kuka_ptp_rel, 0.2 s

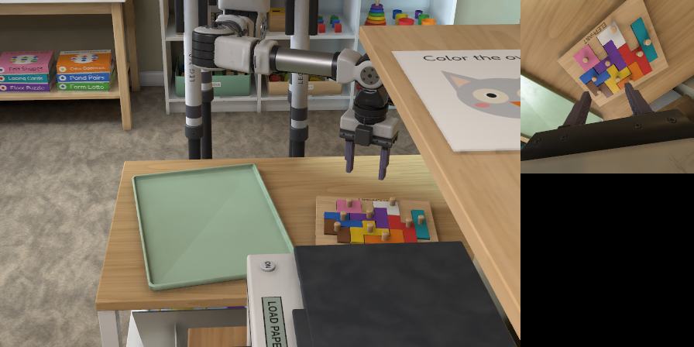R joints 13 101 -89 84 -80 91 -85, 744 283 155, 1 1 -100, 41 91 1, 61. Torso joints 573. Base. Camera 2071 99 903, -87 -2 -50, -3 100 1

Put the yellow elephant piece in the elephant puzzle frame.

PTP_REL {A1 2.16, A2 1.53, A3 1.62, A4 4.30, A5 1.57, A6 1.11, A7 2.45}
GRIP(97.6)
